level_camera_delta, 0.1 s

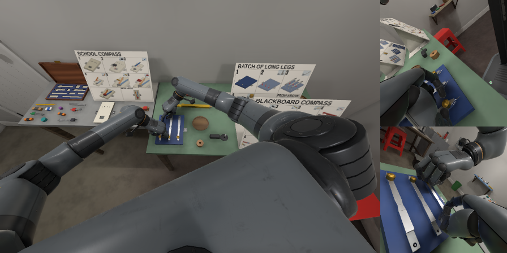R -126 674 442, -12 99 -8, -84 -14 -52, 0, tips 35 77 94, 30 110 120, 6 40 65, -13 38 59. L -171 670 303, -1 100 -1, -100 -1 6, 9, tips 17 -28 108, 26 -64 109, 6 -43 75, -13 -40 66. Base. Head -24 61. Camera 695, 0 88 48, 100 0 0

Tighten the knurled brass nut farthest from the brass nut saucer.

R501502500500500499500t500500500i501497501m500499500r500500500 L498501500501449500500t500500500i500500500m500500500r500500500 B500500500
